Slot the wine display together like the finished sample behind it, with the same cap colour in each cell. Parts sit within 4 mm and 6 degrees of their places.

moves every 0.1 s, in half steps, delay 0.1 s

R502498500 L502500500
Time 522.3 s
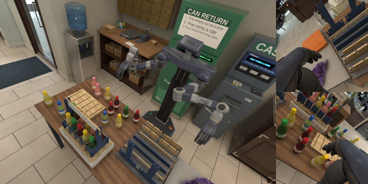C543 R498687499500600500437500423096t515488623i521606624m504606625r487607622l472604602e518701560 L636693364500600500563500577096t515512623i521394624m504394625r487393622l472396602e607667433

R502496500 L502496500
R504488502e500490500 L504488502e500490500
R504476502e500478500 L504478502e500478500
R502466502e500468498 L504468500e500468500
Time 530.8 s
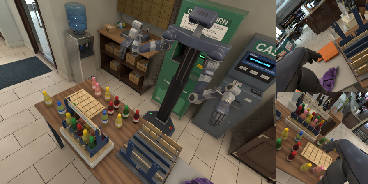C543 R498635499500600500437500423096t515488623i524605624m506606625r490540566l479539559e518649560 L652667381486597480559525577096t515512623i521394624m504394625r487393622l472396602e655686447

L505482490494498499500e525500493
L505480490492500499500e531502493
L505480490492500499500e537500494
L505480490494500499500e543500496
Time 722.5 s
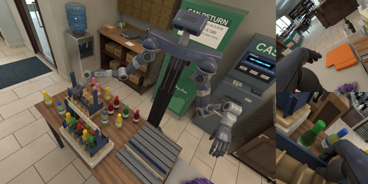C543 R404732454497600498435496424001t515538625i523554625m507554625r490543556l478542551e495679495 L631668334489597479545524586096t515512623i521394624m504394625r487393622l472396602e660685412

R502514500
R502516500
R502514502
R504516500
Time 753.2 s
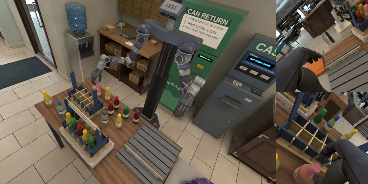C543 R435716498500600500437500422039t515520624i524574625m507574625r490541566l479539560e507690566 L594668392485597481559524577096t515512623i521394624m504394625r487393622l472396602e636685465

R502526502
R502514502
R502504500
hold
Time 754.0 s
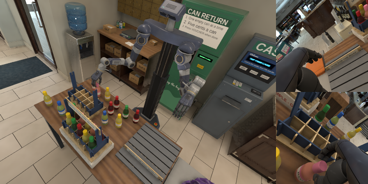C543 R436722497500600500437500422038t515520624i523573625m507573625r490541566l479539560e509690565 L594668392485597481559524577096t515512623i521394624m504394625r487393622l472396602e636685465

Rt500503500i500495500m500495500
Rt500503500i500495500m500495500
Ri500495500m500495500
Rt500503500i500495500m500494500
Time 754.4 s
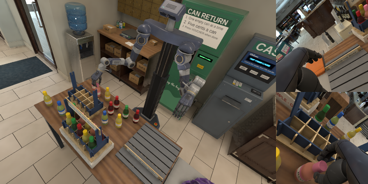C543 R436722497500600500437500422025t515525624i524565625m506565626r490541566l479539560e509690565 L594668392485597481559524577096t515512623i521394624m504394625r487393622l472396602e636685465

Rt500503500i500495500m500494500
Rt500499501i500495500m500500499
Rt500504499i500498499m500497498
Rt501513497i499496498m499494497r500500497l500500498
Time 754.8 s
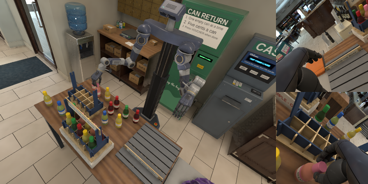C543 R435722497500600499437500422022t515525625i524561626m507562626r490541566l479539560e509690565 L594668392485597481559524577096t515512623i521394624m504394625r487393622l472396602e636685465

R500494502t501521494i499493497m499491497l500500497
R500486502t501516496i499494498m499493498l501500497
R500470502t501516496i499492498m500491497r500500497l501501497
R502456502t501517495m500490496r500500497
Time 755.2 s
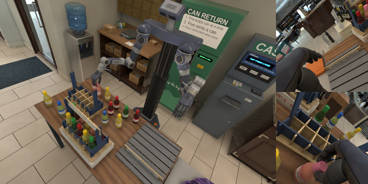C543 R435721498500600500437500422019t516527624i524561625m506562626r490540563l479539557e509690565 L594668392485597481559524577096t515512623i521394624m504394625r487393622l472396602e636685465

R502440502t501519494i498490497m500489496l500500498
R502434502t501521493m500489495r500500497l500500498
R502446502l500500498
R502462502r500500497l500501498e473490507
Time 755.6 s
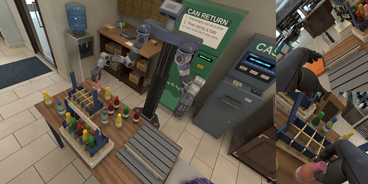C543 R435708498500600499437499423019t516528624i524561625m507562626r490540560l479539554e505689565 L594668392485597481559524577096t515512623i521394624m504394625r487393622l472396602e636685465

R500480502m499489495r500501497l500501498
R500492502
hold
Rr499501499l500501499
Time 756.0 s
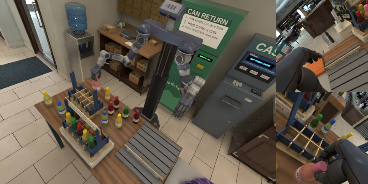C543 R435705498500600500437500423019t516528624i524561625m506562626r491541557l479540552e501688566 L594668392485597481559524577096t515512623i521394624m504394625r487393622l472396602e636685465

R502496500
R501486490
R498474476r500502499
R496458457
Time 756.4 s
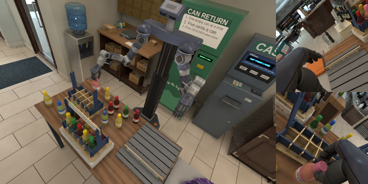C543 R435703496500600500437500423019t515528624i524561625m506562626r490542556l478541551e500687566 L594668392485597481559524577096t515512623i521394624m504394625r487393622l472396602e636685465

R494446445
R492440437500500502500
R493434433
R493432433498500502500
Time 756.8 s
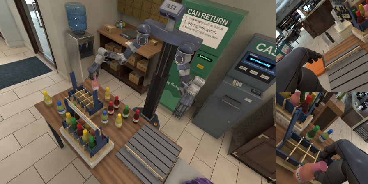C543 R433691483499600500437499422019t515528624i524561625m506562626r490543556l478541551e488681561 L594668392485597481559524577096t515512623i521394624m504394625r487393622l472396602e636685465

R493432435
R494438439
R496444445
R496458459500500502500
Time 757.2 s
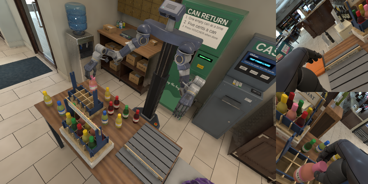C543 R432678468499600499437499422019t515528624i524561625m506562626r490543556l478541551e476670550 L594668392485597481559524577096t515512623i521394624m504394625r487393622l472396602e636685465

R497470474
R499484490
hold
L502498504
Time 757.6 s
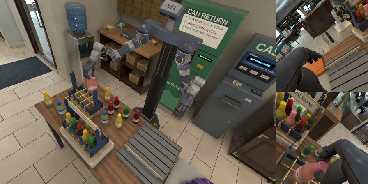C543 R431673462498600499437498422019t515528624i524561625m506562626r490543556l478541551e472665544 L594668392485597481559524577096t515512623i521394624m504394625r487393622l472396602e636685465

hold
R502500502
R500516502
R500534502498502502500e509514511
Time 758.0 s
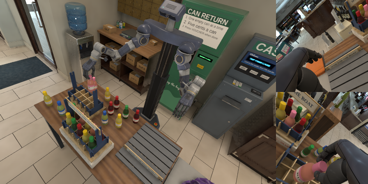C543 R431673463498600499437498422019t515528624i524561625m506562626r490543556l478541551e472665544 L594668392485597481559524577096t515512623i521394624m504394625r487393622l472396602e636685465

R500556502
R500568502
R500570502
R502562502
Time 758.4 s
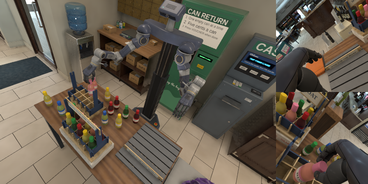C543 R430685463498600498436497423019t515528624i524561625m506562626r490543556l478541551e476670547 L594668392485597481559524577096t515512623i521394624m504394625r487393622l472396602e636685465

R502552502
R502540502
R502534502
R502532502
